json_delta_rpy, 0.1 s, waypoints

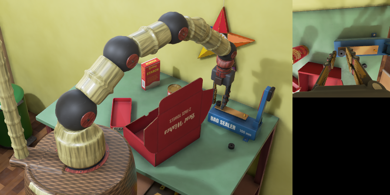R 664 -410 113, 0 2 -100, -34 -94 -1, 36. Base. Camera -898 -463 1425, 74 19 -64, 24 -97 -1

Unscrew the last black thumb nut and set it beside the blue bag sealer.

{"arm": {"position": {"x": 0.3, "y": -0.7, "z": 0.6}, "rotation": {"roll": 0.0, "pitch": 0.0, "yaw": -0.6}, "grip": 0.14}, "base": {"forward": -0.2, "left": -0.5, "turn_left": 0.0}}
